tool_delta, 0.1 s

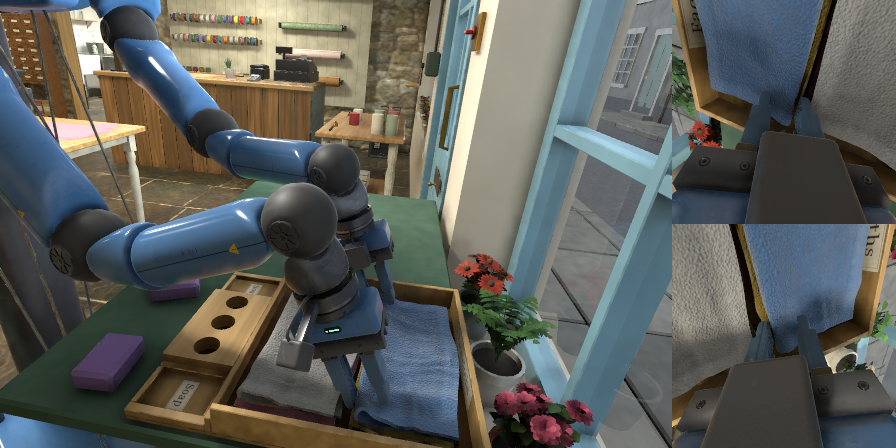R 56 361 338, 37 93 -6, 91 -38 -16, 30. L 90 362 534, 37 92 -7, -91 38 17, 30. Base. Camera 1189, 2 40 91, 100 -6 0

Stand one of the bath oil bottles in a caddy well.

R500502500 L500498500500500500500 B500500500
